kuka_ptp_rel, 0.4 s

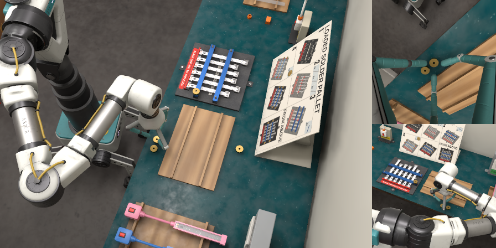R joints 77 67 -82 138 79 -90 61, 436 -244 18, 0 0 -100, 99 17 0, 37, tips 0 -25 168, 22 13 167, -21 12 167. Torso joints 283. Base. Camera 674 -793 1253, -10 45 -89, 99 15 -4

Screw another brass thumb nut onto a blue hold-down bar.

PTP_REL {A1 -1.65, A2 -0.51, A3 -2.85, A4 -0.54, A5 -4.18, A6 2.00, A7 -0.07}
GRIP(37.5)
